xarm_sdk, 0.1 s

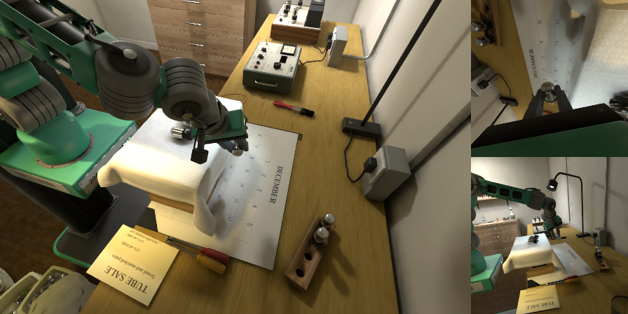R 589 92 195, 22 45 -87, -93 -17 -33, 28. Camera 693 -287 618, -18 62 -76, 95 30 2
arm.set_servo_cartesian([588.5, 91.7, 195.1, -159.3, 22.1, -71.4])
arm.set_gripper_position(214)

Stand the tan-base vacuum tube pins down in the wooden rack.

arm.set_servo_cartesian([631.5, 59.5, 177.0, -152.1, 11.1, -63.3])
arm.set_gripper_position(171)
